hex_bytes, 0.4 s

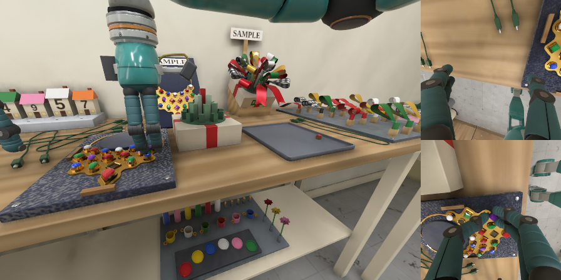R -104 105 242, 0 100 0, 26 0 -97, 7, tips 0 -12 145, 12 11 146, -12 12 146. L -335 59 163, -24 97 -7, 92 26 29, 126, tips 0 75 146, 12 -74 147, -12 -74 147. Base. Head -16 23. Camera 1009, 0 38 92, 100 0 0

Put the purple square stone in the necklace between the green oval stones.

53F7FE82F7F480867DFFF800800800800800800800800800800800800800800800000800800800800800800800800800800800800800800
